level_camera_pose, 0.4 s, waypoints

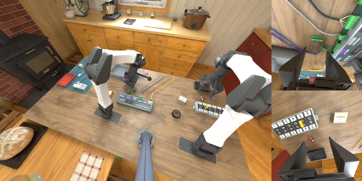R 474 515 343, 0 100 -4, -91 2 41, 75. L -12 569 461, -24 97 4, -32 -4 -95, 64. Camera 635, 0 81 58, 100 0 0
R618629336500600496409502541075 L497642365476597504468496405064

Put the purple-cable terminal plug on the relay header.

L497655365478597506468499405065
